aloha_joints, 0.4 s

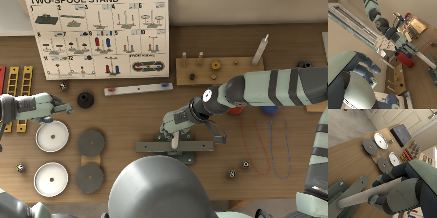R joints 102 26 52 113 20 -7 -102, 371 -1 941, -1 0 -100, -12 99 1, 11, tips 12 27 104, 20 51 105, 5 52 105, -9 37 47. L joints 147 43 -30 111 -54 -44 -93, 383 279 1073, 9 -41 -91, -19 89 -42, 28, tips 13 -11 90, 13 -67 91, 5 -36 62, -8 -34 55. Torso joints 827. Base. Camera 77 30 1935, 35 0 -94, -3 -100 -1
[2.563, 0.754, -0.531, 1.934, -0.949, -0.776, -1.621, 0.34, 0.013, -0.011, 0.090, 0.013, -0.067, 0.091, 0.005, -0.036, 0.062, -0.008, -0.034, 0.055, 1.783, 0.448, 0.911, 1.972, 0.342, -0.127, -1.774, 0.14, 0.012, 0.027, 0.104, 0.020, 0.051, 0.105, 0.005, 0.052, 0.105, -0.009, 0.037, 0.047, 0.827, 0.000, 0.000, 0.000]

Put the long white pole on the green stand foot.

[2.563, 0.754, -0.530, 1.932, -0.948, -0.777, -1.619, 0.34, 0.013, -0.011, 0.090, 0.013, -0.068, 0.091, 0.005, -0.037, 0.062, -0.008, -0.034, 0.054, 1.761, 0.445, 0.958, 2.201, 0.467, 0.515, -1.081, 0.00, 0.015, 0.043, 0.099, 0.018, 0.042, 0.102, 0.005, 0.044, 0.101, -0.009, 0.037, 0.047, 0.827, 0.000, 0.000, 0.000]
